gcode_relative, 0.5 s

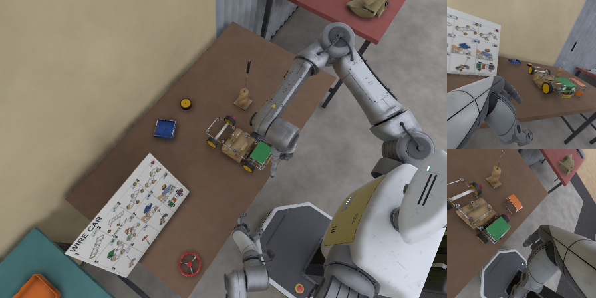R 389 -50 271, -21 41 -89, 4 -90 -43, 71, tips 9 -9 133, 16 109 135, 7 47 80, -11 44 71. L 344 142 93, 0 -77 -64, -100 0 0, 39, tips 12 -13 134, 16 -89 135, 7 -47 80, -11 -43 72. Base. Camera 367 336 1204, 21 -31 -93, -81 -58 1

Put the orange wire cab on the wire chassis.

T1 G91 G1 X35.8 Y-38.9 Z50.6 A18.7 B3.0 C7.2 S71.1
T2 G91 G1 X0.0 Y0.0 Z0.0 A0.0 B0.0 C0.0 S39.7
